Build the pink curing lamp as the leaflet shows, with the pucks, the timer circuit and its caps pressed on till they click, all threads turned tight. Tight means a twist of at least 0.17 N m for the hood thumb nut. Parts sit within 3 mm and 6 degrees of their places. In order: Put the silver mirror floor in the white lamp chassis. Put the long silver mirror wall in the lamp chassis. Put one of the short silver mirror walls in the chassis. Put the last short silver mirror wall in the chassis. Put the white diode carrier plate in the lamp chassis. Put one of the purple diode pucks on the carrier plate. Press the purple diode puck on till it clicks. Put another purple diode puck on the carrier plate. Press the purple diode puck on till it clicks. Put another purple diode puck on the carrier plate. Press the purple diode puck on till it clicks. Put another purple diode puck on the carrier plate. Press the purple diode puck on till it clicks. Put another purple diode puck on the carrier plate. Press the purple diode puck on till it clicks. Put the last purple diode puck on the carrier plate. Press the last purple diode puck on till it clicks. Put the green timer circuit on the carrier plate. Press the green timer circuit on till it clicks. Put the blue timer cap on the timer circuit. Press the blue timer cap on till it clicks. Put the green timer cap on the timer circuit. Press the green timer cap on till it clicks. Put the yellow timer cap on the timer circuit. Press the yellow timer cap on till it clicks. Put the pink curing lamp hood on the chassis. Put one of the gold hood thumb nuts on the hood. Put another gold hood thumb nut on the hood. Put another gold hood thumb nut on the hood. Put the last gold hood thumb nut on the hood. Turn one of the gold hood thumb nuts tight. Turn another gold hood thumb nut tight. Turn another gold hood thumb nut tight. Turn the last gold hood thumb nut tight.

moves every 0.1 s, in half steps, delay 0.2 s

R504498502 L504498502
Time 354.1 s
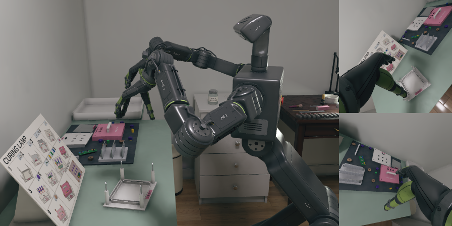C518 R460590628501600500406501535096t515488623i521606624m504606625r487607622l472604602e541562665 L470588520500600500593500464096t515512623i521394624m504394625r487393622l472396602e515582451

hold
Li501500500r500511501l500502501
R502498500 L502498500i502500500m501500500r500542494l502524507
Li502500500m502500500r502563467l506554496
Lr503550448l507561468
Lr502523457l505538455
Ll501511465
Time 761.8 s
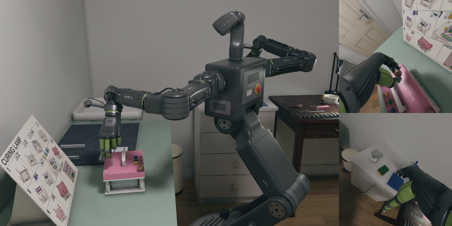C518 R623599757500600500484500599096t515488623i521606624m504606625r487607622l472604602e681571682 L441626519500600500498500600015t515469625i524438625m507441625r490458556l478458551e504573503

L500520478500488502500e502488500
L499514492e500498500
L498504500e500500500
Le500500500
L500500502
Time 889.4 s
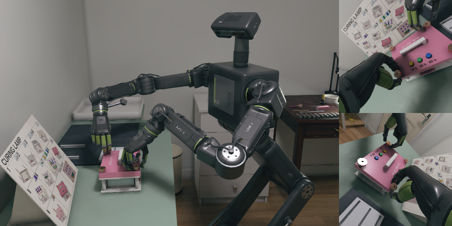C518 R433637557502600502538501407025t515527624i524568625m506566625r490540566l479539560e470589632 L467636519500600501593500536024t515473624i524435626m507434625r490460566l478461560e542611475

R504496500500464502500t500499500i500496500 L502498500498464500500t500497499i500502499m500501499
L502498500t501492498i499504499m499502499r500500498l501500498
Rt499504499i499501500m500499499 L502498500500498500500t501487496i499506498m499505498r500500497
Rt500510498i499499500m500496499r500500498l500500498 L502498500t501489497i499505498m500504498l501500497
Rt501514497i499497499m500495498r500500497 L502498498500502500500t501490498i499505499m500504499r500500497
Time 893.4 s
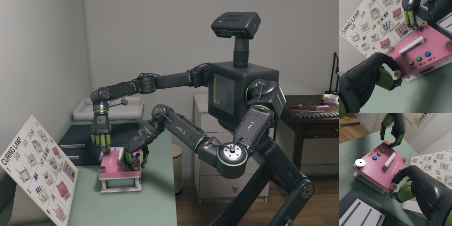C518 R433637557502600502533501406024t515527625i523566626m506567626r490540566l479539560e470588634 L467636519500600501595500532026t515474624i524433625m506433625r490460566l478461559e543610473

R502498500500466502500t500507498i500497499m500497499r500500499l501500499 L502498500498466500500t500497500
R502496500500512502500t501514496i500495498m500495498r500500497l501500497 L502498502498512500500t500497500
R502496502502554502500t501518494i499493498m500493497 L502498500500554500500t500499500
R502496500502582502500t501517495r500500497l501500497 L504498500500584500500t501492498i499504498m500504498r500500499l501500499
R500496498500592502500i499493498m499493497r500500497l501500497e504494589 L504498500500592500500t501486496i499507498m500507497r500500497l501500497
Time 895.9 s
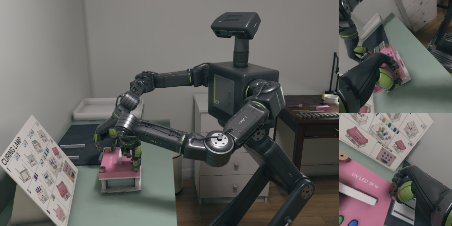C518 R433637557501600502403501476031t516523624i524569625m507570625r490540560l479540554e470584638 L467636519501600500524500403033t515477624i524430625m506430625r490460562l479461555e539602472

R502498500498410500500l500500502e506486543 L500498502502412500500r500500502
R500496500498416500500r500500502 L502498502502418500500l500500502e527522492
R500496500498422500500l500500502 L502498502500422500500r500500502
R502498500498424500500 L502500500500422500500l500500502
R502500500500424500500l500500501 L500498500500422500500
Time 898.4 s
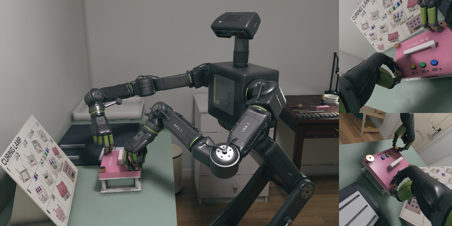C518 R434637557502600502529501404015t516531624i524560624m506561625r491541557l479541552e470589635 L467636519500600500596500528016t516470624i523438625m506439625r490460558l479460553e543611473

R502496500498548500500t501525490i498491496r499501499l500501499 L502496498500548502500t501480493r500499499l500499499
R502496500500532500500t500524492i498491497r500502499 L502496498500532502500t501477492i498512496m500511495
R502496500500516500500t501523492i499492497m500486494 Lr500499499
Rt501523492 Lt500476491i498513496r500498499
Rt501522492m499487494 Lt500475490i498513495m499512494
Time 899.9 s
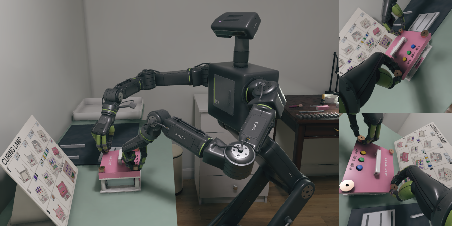C518 R433637556501600501463501407015t515530624i524560624m506562626r490543556l478542551e471584648 L467636519500600501593501463015t517469624i524438625m506439625r490457556l478459551e550607466

hold
hold
L504496502t498476491
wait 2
R502496502500514500500 L502496502500516500500
R502496502500530500500t502518494 L502496502500532500500
R502496502500536500500 L502496502500536500500
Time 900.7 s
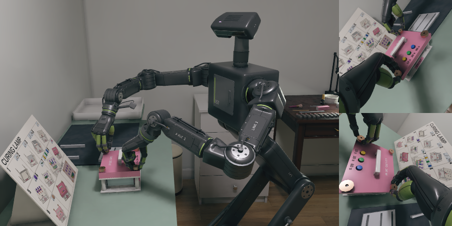C518 R433637556501600501459501409015t515531624i524560625m506562626r490543556l478542551e471584648 L467636519500600501591501459015t516469624i524438625m506439625r490457556l478459551e550607466

R502496502500534500500 L504496502500534500500
R502496502500522500500 L504496502500522500500
Rt501520493i498492497 Lt497476491
L502496502500502500500
Rm499487494
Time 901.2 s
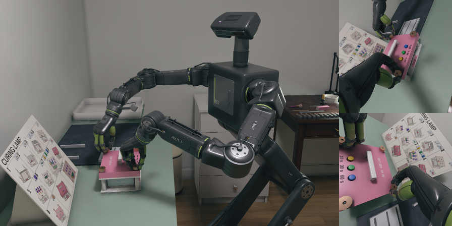C518 R433637556501600501439501421015t516531624i524560625m506562626r490543556l478542551e471583648 L467636519500600501579501439015t516469624i524438625m506439625r490457556l478459551e549606466

Rt501521493
R502496502500502500500i499491497m500486494 L504496502500504500500
R502496502500516500500t501522492 L504496502500516500500
R502496502500530500500 L504496502500530500500
R502496502500536500500e497494488 L504496502500536500500
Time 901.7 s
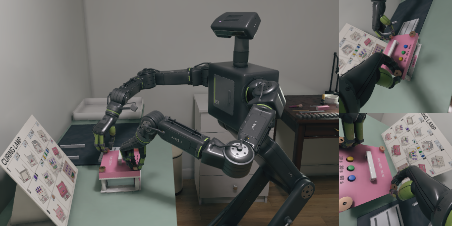C518 R433637557501600501435501424015t516531624i524560624m507562626r490543556l478542551e471583648 L467636519500600501576501435015t516469624i524438625m506439625r490457556l478459551e549606467

R502496502500534500500t501521493i498492497m498487494 L504496502500536500500
R504496502500520502500 L504496502500522500500
Rt501519493i498493497 L502496502500508500500
R502496502 Lt496476490
hold
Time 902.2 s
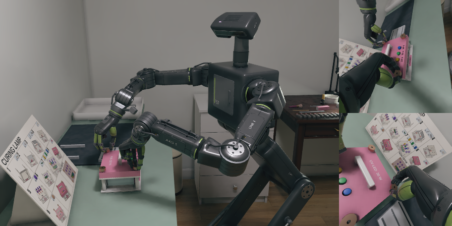C518 R433637557500600501420501440015t516531624i523560624m506562626r490543556l478542551e471583646 L467636519500600501559501419015t516468624i524438625m505439625r490457556l478459551e546605468

R502496502500504500500t502524491i499490496m500485493 L504496500500504500500
R502496502500516500500t502526490 L504496500500516500500
R502496502500530500500i498489496 L504496500500530500500
R502496500500536500500 L504496500500538500500
R502496500500534500500e496496476 L504496502500536500500t494476490
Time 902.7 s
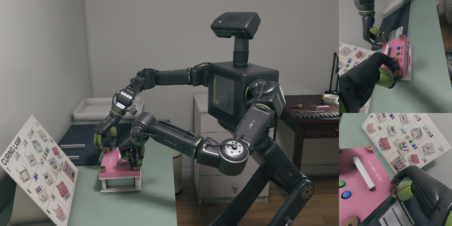C518 R433637557500600501413501450015t516530624i524559624m507562626r490543556l478542551e471583644 L467636519500600501550501413015t517468624i524438625m505439625r490457556l478459551e545605469

R502496502500520500500 L504496502500522500500
Rt502525491i499491497
hold
R502496500500500500500t502523492i499491497m498486494 L502496500500502500500
hold
Rt501521493i498493497m499487494 Lt492476490i498512496
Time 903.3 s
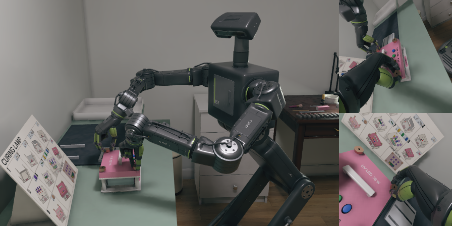C518 R433637557500600501406501465015t516530624i524559624m507562626r490543556l478542551e470582641 L467636519500600501535501406015t517468624i524438625m505438625r490457556l478459551e542605471

Rt501520493
hold
hold
Rt502523492i499492497m498486494 L502496498
Rt502525491i499491497m498486493 L502496498498502500500
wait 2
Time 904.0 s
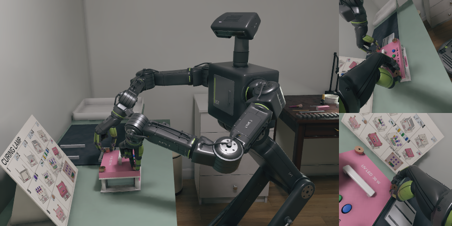C518 R433637557500600501406501465015t516530624i523560624m506561626r490543556l478542551e470582641 L467636519500600501535501406015t516468624i524438625m505438625r490457556l478459551e542604471

R502496502500516500500 L502496500500516500500
R502496502500532500500 L502496500500532500500
R502496502500536500500 L502496502500538500500
R502496500500534500500 L504496504500536500500t494477490i499507498m500516492
R502496500500522500500t502524492 L504494504500522500500
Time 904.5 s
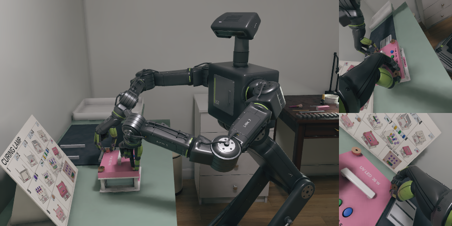C518 R433637557501600501402501480015t516530624i523559624m506561625r490543556l478542551e470583637 L467636519500600501520501402014t514468624i524442624m505437626r490457556l478459551e538603474

Li499504499
L502496504500504500500
Rt502523492i499492497m500487494 Lt493477491i499503499m501514494
Rt502522492i499493497
R504496500500502500500t502520493 L504496504500504500500
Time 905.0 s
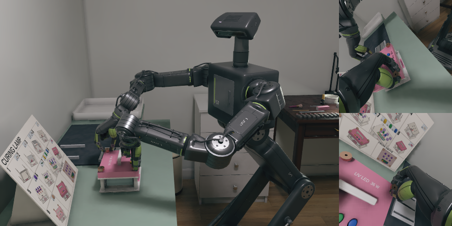C518 R433637557500600501400501493015t515530624i523559624m506561625r490543556l478542551e469583635 L467636518500600501507501400014t515469624i523443624m505437626r490457556l478459551e536603475

R504496500500516500500m499488495 L504496504500516500500t492479491i499503499m500513494
R502496500500528500500m499487494e499494470 L502496502500530500500t493479492i499502499m500515493
R504496498500534500500t503521493m499486494 L500494504500536500500t497482493i499503499m499513494e468478525
R504496498500534500500 L499494506500536502500
R504498498498522500500t504522492i498492497m499484493 L499494506500524502500
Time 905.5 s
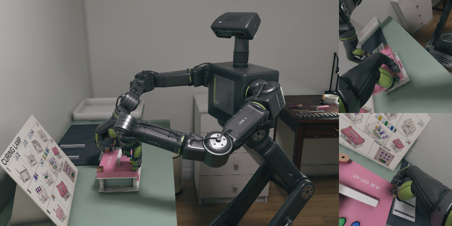C518 R433637557500600501400500507015t514531624i524559624m506562626r490543556l478542551e469582630 L467636518501600501493501400012t511468623i522445623m507437625r490457556l478459551e532601478

hold
hold
R504496498500500500500t503523492i499491497m501483492
R504496498500506500500t503524491i499490496m501482491 L501496506500498500500
R504498498500520500500 L501496506500490500500t496481493
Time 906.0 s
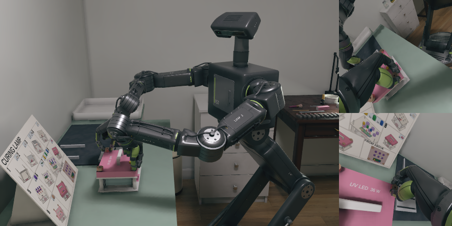C518 R433637557500600501402500520014t515532624i523559624m505562626r490543556l478542551e469582628 L467636518500600501480501402011t513468623i522448622m507438625r490457556l478459551e530599480

R504498498498532500500t503523492i498491497m498484493 L499494506500484502500
R506498499498536500500t503522492i498492497m498485493 L499494506500482502500
R506498499500530500500t503521492i498493497m498485493 L499494506500486500500
R506498499500516498500t503519493 L499494506500492500500t498482494
Rm499483492
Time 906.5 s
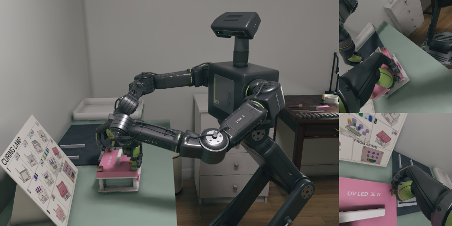C518 R433637557500600501409499542014t515532624i523559624m507563626r490543556l478542551e470584621 L467636518501600501491501400010t512468623i522448622m507437625r490457556l478459551e533600478

Rt504521493i498490497m499482491
R506498499500500500500t504522492m499481491 Lt499484494i500499500
Rm498482491 Lt499485495m499511495
Rt501511497i500495498m499491497 L500496504t499493498m500505498
Rt499500500i500500499m500501500 Lt499500500i500501500m500499500
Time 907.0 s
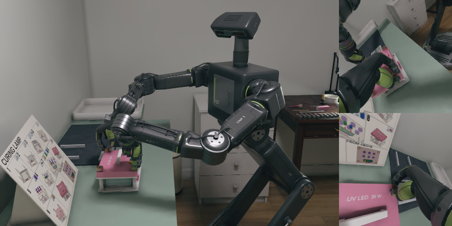C518 R433637557500600502412499547014t516532624i523560624m507563626r490543556l478542551e470584620 L467636518501600501493501400011t512468623i522448622m507438625r490457556l478459551e533601478

Rt500497500i500502500m501502500 Lt500502500i500498500m500498500
Rt500496500i500504500m501504500 Lt500504500i500496501m500496500
Rt500492500i500508500m500506499r500499502l500499502 Lt500507500i501489502m500493500r500502502l500501501
Ri500510500m500506498r500499504l500499503 Lt501507500i501487502r500501504l501503503
Ri500506501m499503499r500497505l501498506 Lt502504500i501489502r500503505l500502505
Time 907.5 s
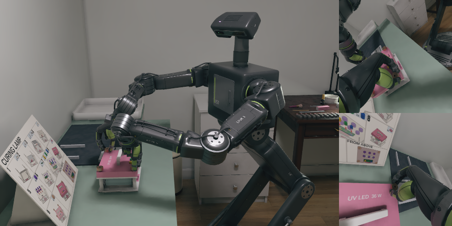C518 R433637557500600502411499546022t515529624i523564624m507568627r490543556l478542551e470584620 L467636519500600501493501400018t513473624i522444623m507434625r490457556l478459551e533600478

Ri500501501m499500500r500499506l500499504 Lt502501500i501493501m499499500r500501506
Rr500500504l500500502 Lt501499500l500500502
Rr500501503l500500502 Lr500499503l501500502
R502490502m500499500r500500502 L502490502i500499500r500500502
R502478502 L502478502r500500502l500500502
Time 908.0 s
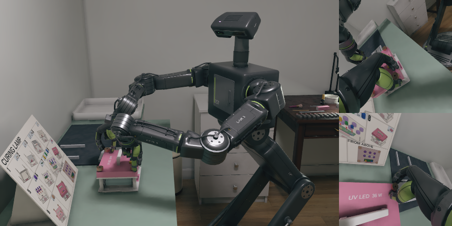C518 R433637557500600501411500546033t515523624i523570625m506571625r490541563l478540556e470584620 L467636519500600501493501400032t515477624i523431625m506429625r490460563l478461556e533600478

R502470502r500499501l500500501 L502470502l500500502
R502468502r500499501l500500501 L502468500
R500466500 L504468500
R502468500l501500501 L502468502
R502478502 L502476500
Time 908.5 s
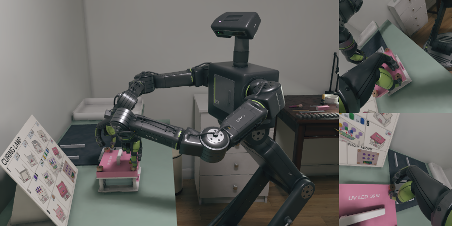C518 R433631557500600501411500546032t515523624i523570625m506571625r490540566l478540559e470581620 L467630519500600501493501400032t515477624i523430625m506429625r490459566l479461559e532598477

R502488502l501499501
hold
L502498502
hold
hold
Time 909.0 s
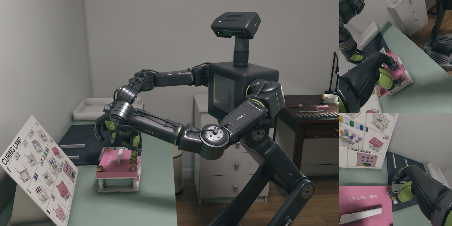C518 R433627557500600501411500546032t515523624i523570625m506571625r490540566l479539560e470579620 L467626519500600501493501400032t515477624i523430625m506429625r490459566l479461559e532596477

hold
L502498502
L502500504
hold
L502498502
hold
R502498502500498500500 L502498500500498500500
R502498502500488500500 L502498500500488500500
R502498502500478500500 L502498500500478500500
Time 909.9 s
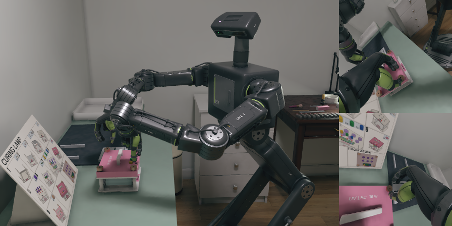C518 R433627557500600502411500546032t515523624i523570625m506571625r490540566l479539560e470579620 L467626519500600501493501400032t515477624i523430625m506429625r490459566l479461559e532596477

R502498500500470500500e497492530 L502498502500470502500
R502498500500462500500 L502498502500462502500e526506476
R502498502500452500500 L502500502500454500500
R502500502498444500500 L502500500500446500500
R502502502498438500500 L502500500500438500500
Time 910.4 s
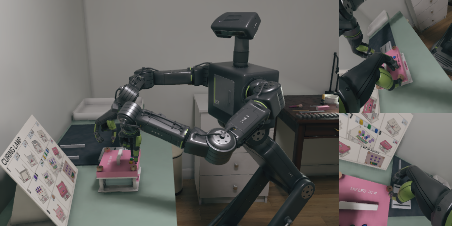C518 R433627557501600502401500515032t515523624i523570625m506571625r490540566l479539560e469578629 L467626519500600501525501403032t515477624i523430625m506429625r490459566l479461559e538599472

R502500502500430500500 L502500500500430500500
R502500502500420500500 L502502502500422500500
R502498500500416500500e507502555 L502500502500416500500
R500498502498416500500 L502500502500416500500
R500500502498416500500e505496531 L502500502500420500500
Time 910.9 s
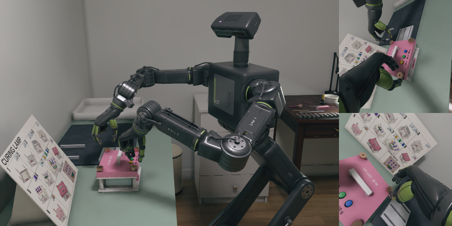C518 R434628557501600502415502448032t515523624i523570625m506571625r490540566l479539560e470579644 L467627519500600500581500441032t515477624i523430625m506429625r490459566l479461559e547601465

R500500502500418500500 L500500500500426500500
R500498500500420500500 L500500500500430502500
R502502500500420500500 L502500500500432502500
R502502500500418500500 L502502502500434500500
R502500500500420500500 L502500502500440500500e463500529
